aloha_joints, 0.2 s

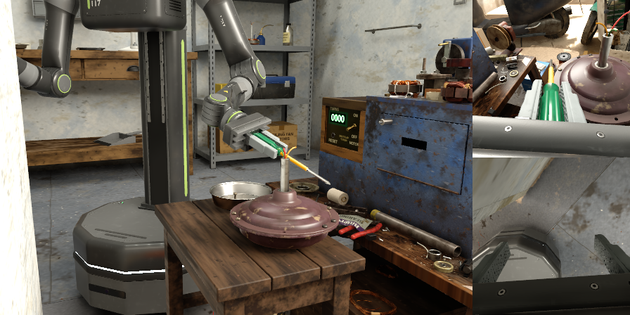R joints 8 2 107 3 -115 3, 424 -234 624, 0 0 -100, 0 -100 0, 110. L joints -20 20 97 -53 -63 -97, 329 556 600, 35 87 -35, 88 -43 -19, 23. Torso joints 572. Camera 1217 816 778, -91 -36 -21, -37 93 0
[-0.341, 0.357, 1.686, -0.921, -1.099, -1.697, 0.21, 0.141, 0.044, 1.873, 0.051, -2.007, 0.050, 1.00, 0.572]

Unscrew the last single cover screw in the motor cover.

[-0.319, 0.601, 1.736, -0.415, -1.231, -1.888, 0.00, 0.141, 0.045, 1.872, 0.053, -2.006, 0.051, 1.00, 0.572]
